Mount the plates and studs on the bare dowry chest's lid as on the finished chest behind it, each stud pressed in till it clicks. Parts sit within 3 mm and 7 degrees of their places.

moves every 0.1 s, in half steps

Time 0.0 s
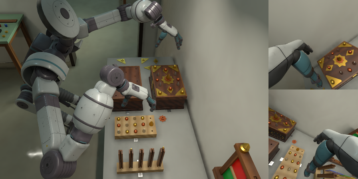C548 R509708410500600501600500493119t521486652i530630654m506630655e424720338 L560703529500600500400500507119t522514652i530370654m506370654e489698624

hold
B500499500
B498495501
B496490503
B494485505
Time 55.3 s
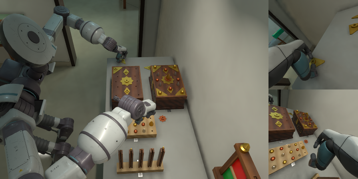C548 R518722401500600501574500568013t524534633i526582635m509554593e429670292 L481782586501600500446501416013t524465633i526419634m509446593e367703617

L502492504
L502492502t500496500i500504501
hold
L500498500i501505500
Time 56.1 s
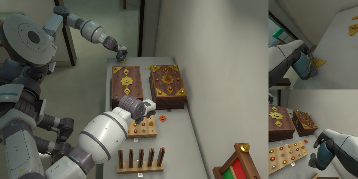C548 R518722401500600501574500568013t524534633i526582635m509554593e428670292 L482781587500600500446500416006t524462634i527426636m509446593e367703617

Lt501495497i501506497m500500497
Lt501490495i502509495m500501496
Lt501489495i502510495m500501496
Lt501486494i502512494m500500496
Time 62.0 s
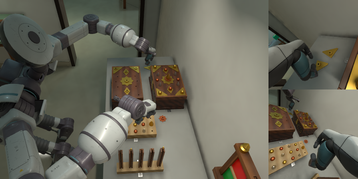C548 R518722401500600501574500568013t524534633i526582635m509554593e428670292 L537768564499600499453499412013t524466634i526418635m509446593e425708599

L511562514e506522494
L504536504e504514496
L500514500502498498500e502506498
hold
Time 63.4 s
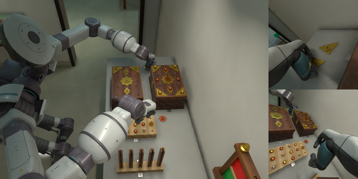C548 R518722401500600501574500568013t524534633i526582635m509554593e429670292 L538782564500600500455500411013t524466633i526419634m509446593e427714597

Li500499501
hold
Li500499501
L500500502
L502492504t500499500i500500501
L502492504t500495500i500504501
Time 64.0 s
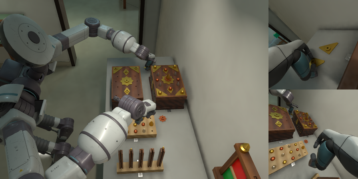C548 R518722401500600501574500568013t524534633i526582635m509554593e428670292 L538782565500600500455500411013t524465633i526418635m509446593e426714597

hold
Li501505500
Lt500503500i501505500
Li501505500
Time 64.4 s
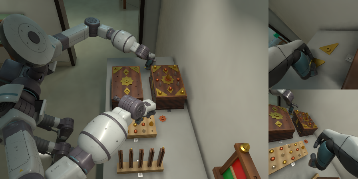C548 R518722401500600501574500568013t524534633i526582635m509554593e428670292 L538781565500600500455500411006t524461634i527424636m509446593e426714597

Lt500503500i500501500
Lt500497498i500502498m500500499
Lt500495498i500503498m500500497
Lt500495498m500500496
Lt500495499i501504499m500500496
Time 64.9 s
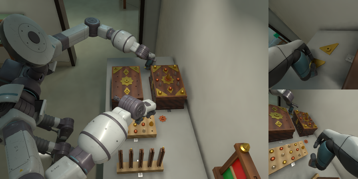C548 R518722401500600501574500568013t524534633i526582635m509554593e429670292 L538781565500600500455500411006t524463633i527426635m509446590e426714597

Li501505498m500500496
Lt501494498i501506498m500500497
Lt501493497i501507497m500500497
hold
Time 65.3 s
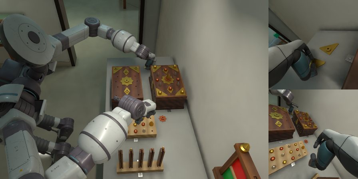C548 R518722401500600501574500568013t524534633i526582635m509554593e429670292 L538781565500600500455500411006t524463633i527426635m509446586e426714597

Lt501491497i502508496m500499497
hold
hold
Lt501490496i501510495m500500498
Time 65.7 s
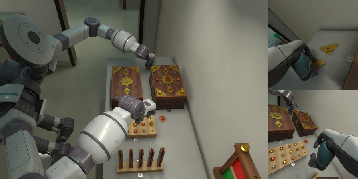C548 R518722401500600501574500568013t524534633i526582635m509554593e429670292 L538781565500600500455500411006t524462633i528426635m509445583e426714597

L500490500500502500500
L500470500500506500500t501489496i501511495m500500498e494482506
L500442498500514500500t501488495e488470512
L500416494498526500500e475464519
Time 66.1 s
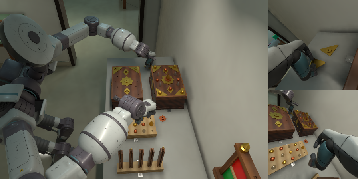C548 R518722401500600501574500568013t524534633i526582635m509554593e429670292 L538775565500600501451500413006t524462634i527427636m509445581e425711598

L496404488498534500500t502487494i503512494m500499498e473466519
L495398482500538500500e471464519
L493402470500540500500e473468517
L491406460498540500500e482470511
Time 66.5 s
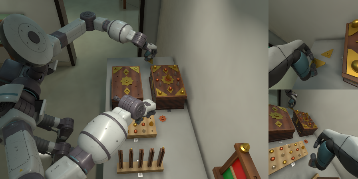C548 R518722401500600501574500568013t524534633i526582635m509554593e429670292 L537755561500600501430500429007t524462634i528427636m509444579e420704602

L488414448498540500500e490474506
L486422437498540500500e496476502
L483432427500540500500e502478498
L481442417500538500500e504482498
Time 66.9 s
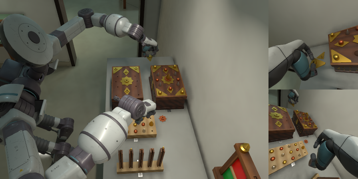C548 R518722401500600501574500568013t524534633i526582635m509554593e429670292 L534739548500600501412500452007t524462634i529427636m509444579e418699603

L479452409498538500500e510486494
L479462407498540502500e514490493
L479472405498540502500e518490489
L478482401498540500500e522496487
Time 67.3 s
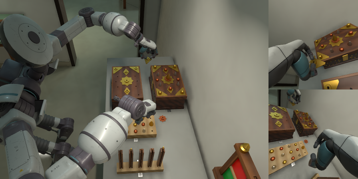C548 R518722401500600500574500568013t524534633i526582635m509554593e429670292 L530731529500600501402500478007t524462634i529427636m509444579e421696601

L476490399498540500500e523496487
L476498401498540502500e527502485
L478498401498538502500e531502481
L478510401498538502500e533506479
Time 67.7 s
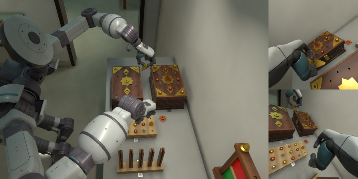C548 R518722401500600500574500568013t524534633i526582635m509554593e429671292 L525729508500600501400500507007t524462634i529427636m509444579e427696598

L478512399498540500500e535504475
L476518401498540500500e535508475
L478522403498540500500e537512473
L478528403498540502500e539516471
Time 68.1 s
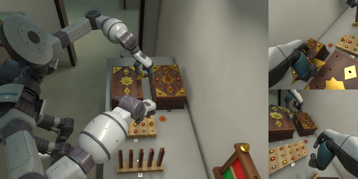C548 R518722401500600500574500568013t524534633i526582635m509554593e429670292 L520732488501600501406500535007t524462634i529427636m509444579e434697593

L477534405498540502500e539518469
L477538407498538502500e541520465
L481542421498534500500e533522471
L486544441498530500500
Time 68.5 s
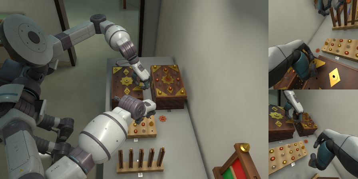C548 R518722401500600500574500568013t524534633i526582635m509554593e429670292 L516740469500600501419500559007t524462634i529427636m509444579e443701586

L493532466498520500500
L497516486t503487494m500500499
L498502498500502500500
L500498500
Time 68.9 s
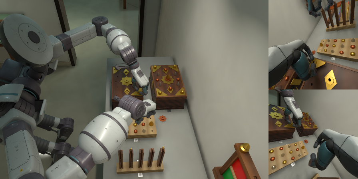C548 R518722401500600500574500568013t524534633i526582635m509554593e429670292 L515744464500600500425500566007t525462634i529427636m509444579e445703584

hold
L500500500
hold
hold
hold
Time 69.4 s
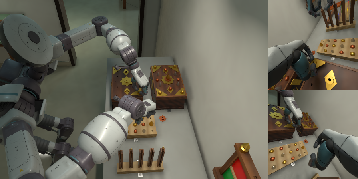C548 R518722401500600501574500568013t524534633i526582635m509554593e429670292 L515744464500600500425500566007t525462634i529427636m509444578e445703584

L500508502500496500500
L500518504500492500500
L502524504
L502520500
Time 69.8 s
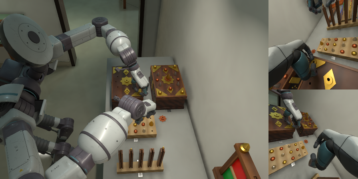C548 R518722401500600501574500568013t524534633i526582635m509554593e428670292 L515747465500600500423500564007t525462634i529427636m509444578e445705584

L502512498
L500506498
hold
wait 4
L500504500t501493497i500506497
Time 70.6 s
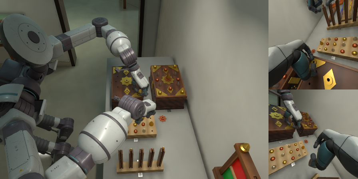C548 R518722401500600501574500568013t524534633i526582635m509554593e429670292 L515748465500600500423500564007t525462634i529427636m509444578e445706584

L500502500t500500499i500501500
Lt500501500i500499500
L500496502500498500500t500501500
L502474508500494500500t500501500i500498500
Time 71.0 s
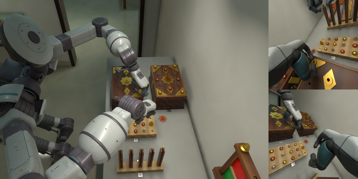C548 R518722401500600501574500568013t524534633i526582635m509554593e428670292 L515748465500600500422500563008t525463634i528426636m509444578e445706584

L507450520500488500500t500502500i500496500m500501503
L520444551500478500500t499505500i498492500m500502508e483468515
L533454579500470500500t499500500i498497500m500502509e469470529
L542470600500466500500t499502500i498496500m500501509e461480535
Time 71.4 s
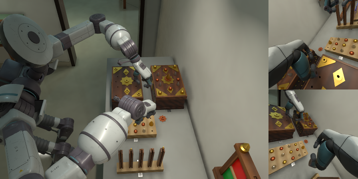C548 R518722401500600501574500568013t524534633i526582635m509554593e429670292 L519739474500600500414500551013t524466634i527420636m509446585e441700587

L544482604500466500500i499498499m500500507e461490533
L544492604500466500500t500501499e463496529
L542498602502466500500t500499500e467498525
L542502604502464500500e469498523
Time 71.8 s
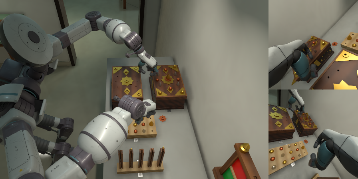C548 R518722401500600501574500568013t524534633i526582635m509554593e428670292 L529736499500600500403500526014t524466633i526418635m509446592e433699594

L542508604502464500500e471500521
L542512604502466500500e473502519
L542514602502466498500m499500501e477504515
L542520602502466498500e479506513
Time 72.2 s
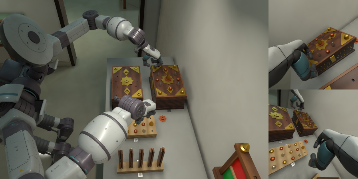C548 R518722401500600501574500568013t524534633i526582635m509554593e428670292 L538738520500600500400500501013t524466634i526418635m508446593e428699598

L542524600500466500500e488508508
L542532600500466500500e492510506
L540538598502466498500e494510504
L539542595502466498500
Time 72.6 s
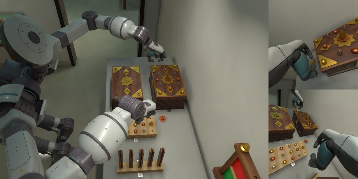C548 R518722401500600501574500568013t524534633i526582635m509554593e428670292 L546745541500600499403499477013t524466634i526418635m508446593e425701599

L539548591502464498500
L535562585502464500500
L533572577502466500500e510522492
L528584565502466498500e516524489
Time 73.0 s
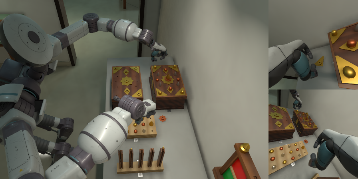C548 R518722401500600501574500568013t524534633i526582635m509554593e428670292 L553758559499600499412499453013t524466634i526418635m508446593e426705598

L522590551502468498500e519528487
L513586530502472498500e517532487
L507568514502478498500e517524487
L502540502502488500500
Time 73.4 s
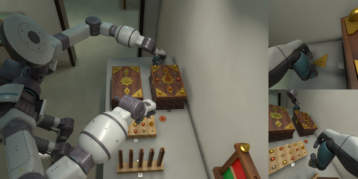C548 R518722401500600500574500568013t524534633i526582635m509554593e428670292 L556774565500600499422499437013t524466634i526418635m508446593e429711596

L500514498
hold
hold
hold
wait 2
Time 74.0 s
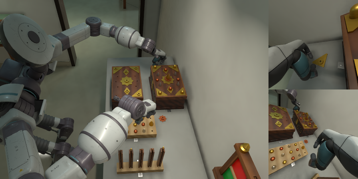C548 R518722401500600501574500568013t524534633i526582635m509554593e429670292 L556775565500600500422500437013t524466634i526418635m508446593e430711595

L513512482
L521526467
L519542469
L511546484
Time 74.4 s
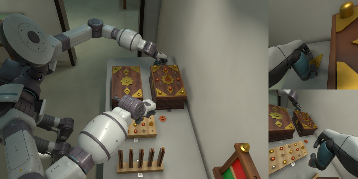C548 R518722401500600501574500568013t524534633i526582635m509554593e428670292 L559779560499600500422499437013t524466634i526418635m508446593e434714592

L504530496500498498500
hold
L498508500
Li499499502
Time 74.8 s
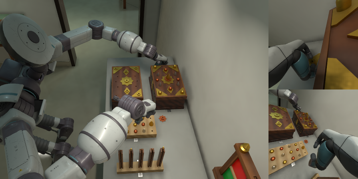C548 R518722401500600501574500568013t524534633i526582635m509554593e428670292 L559782559501600500423500436012t524465633i526419634m508446593e434716591

hold
hold
L502500504
L504494506t501499500i500500501
L504492504t500495500i500504501
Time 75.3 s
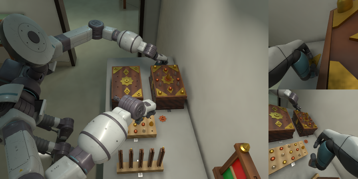C548 R518722401500600501574500568013t524534633i526582635m509554593e428670292 L560782560500600500423500436012t524465633i526418636m508446593e434716591

Li501505500
Lt500501500i501506500
Li501506500
Li500506500
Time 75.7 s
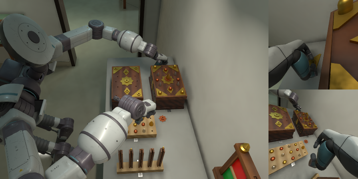C548 R518722401500600501574500568013t524534633i526582635m509554593e428670292 L560781560500600500423500436008t524464634i527426636m508446593e434715591

Lt500499499i500502499
Lt500496499i500501498m501500498
Lt500494498i500503498m501500497
Lm500500496
Lt501495498i501505498m500500496
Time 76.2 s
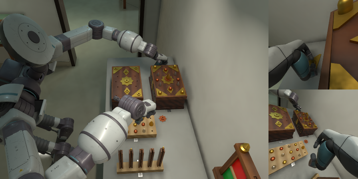C548 R518722401500600501574500568013t524534633i526582635m509554593e428670292 L560781560500600500423500436006t524463633i527427635m509446590e434715591

Lt501494498i501506498m500500496
Lt501493498m500500497
Lt500492497i501507497m500499497
hold
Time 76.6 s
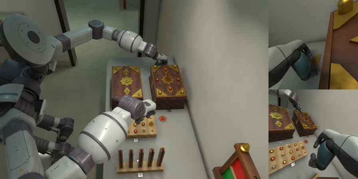C548 R518722401500600501574500568013t524534633i526582635m509554593e428670292 L560781560500600500423500436006t524463634i527427636m509446586e434715591

Lt501491496i502508496m500499498
hold
Lt501490496i502509496m500500498
L500504500
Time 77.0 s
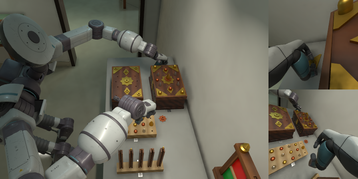C548 R518722401500600501574500568013t524534633i526582635m509554593e428670292 L560781560500600500423500436007t524463634i527427636m509445584e434715591

Lt501489496i501510495m500500498
hold
Lt501488495i502511494m500500498
hold
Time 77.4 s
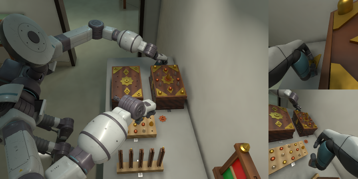C548 R518722401500600501574500568013t524534633i526582635m509554593e428670292 L560781560500600500423500436007t524463634i527427636m509445582e434715591

L500492502t501487494i502512494m500500498e500490502
L500472500e502482502
L498442498e500476504
L494414494500498500500e500470504
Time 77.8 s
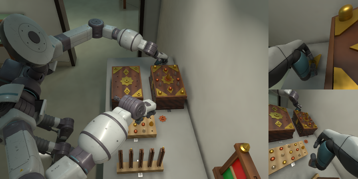C548 R518722401500600500574500568013t524534633i526582635m509554593e429670292 L560776560500600500423500436007t524463634i527427636m509445580e434712592

L488398488e498462506
L483394477500498500500e500460504
L473398469500496502500e498464504
L464406457500496502500e500464502
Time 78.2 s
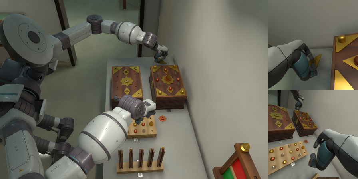C548 R518722401500600501574500568013t524534633i526582635m509554593e428670292 L556755556500600500424500435007t524463634i527427636m509445580e433705593

L456414446e502466500
L448424438500498502500e498472502
L443434430500496502500e500476500
L437446426500496502500e506480496
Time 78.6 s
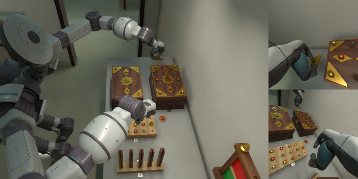C548 R518722401500600501574500568013t524534633i526582635m509554593e429670292 L546739544501600500426500433006t524463634i527427636m509445580e433699594

L435458420500496502500e510484492
L433466417e512486490
L431472415500498502500e514484489
L427482415500496502500e521488483
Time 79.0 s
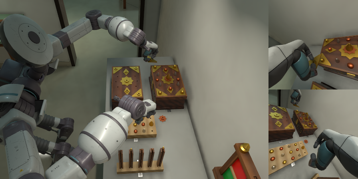C548 R518722401500600501574500568013t524534633i526582635m509554593e429670292 L532731527501600500427501431006t524463634i527427636m509445580e435696592

L429488415e525488479
L429494413500496502500e525464477
L427500413e523438475
Re500502500 L427500413500498502500e521416471
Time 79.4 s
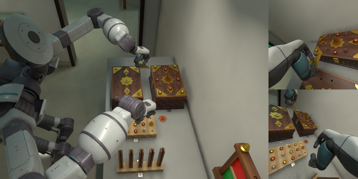C548 R518722401500600500574500568013t524534633i526582635m509554593e429670292 L517729510502600500429501430006t524463634i527427636m509445580e439689588

L425506415500496504500e523412463
L427508415e526406453
L427514415500496504500e528406445
L429516415500496502500e536430439
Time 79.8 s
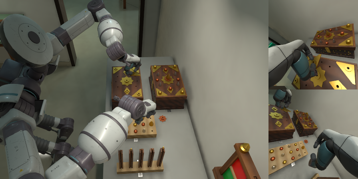C548 R518722401500600500574500568013t524534633i526582635m509554593e429670292 L502731492501600500431501428006t524463634i527427636m509445580e444670580

L429522415e544462438
L429528417500498502500e545458428
L431532417500496502500e547458424
L431532417e553480418
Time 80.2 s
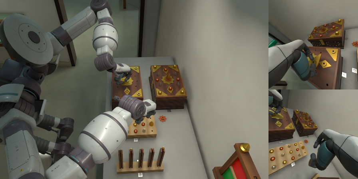C548 R518722401500600500574500568013t524534633i526582635m509554593e429670292 L489736477501600501432501427006t524463634i527427636m509445580e453661565

L439538428498496502500e547488424
L456540448e529470429
L473532469e516474451
L488514488500500502500e509494478
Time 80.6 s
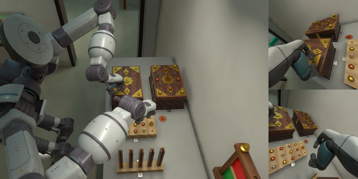C548 R518722401500600501574500568013t524534633i526582635m509554593e429670292 L478744463501600500434501425006t524463634i527427636m509445580e460657551

Le502502496
hold
L500500500
hold
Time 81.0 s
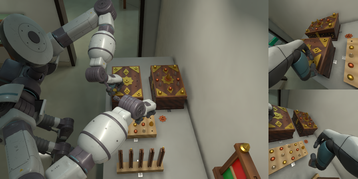C548 R518722401500600500574500568013t524534633i526582635m509554593e429670292 L477745463500600500434500425006t524463634i527427636m509445580e461657550

hold
hold
hold
L500510498500502500500
L500520496500504500500
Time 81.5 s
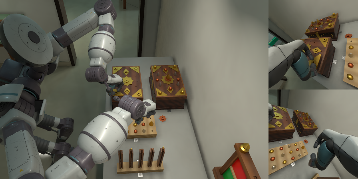C548 R518722401500600501574500568013t524534633i526582635m509554593e429670292 L477745463500600500433500425006t524463634i527427636m509445580e461657550

L500522496
L498516498
hold
hold
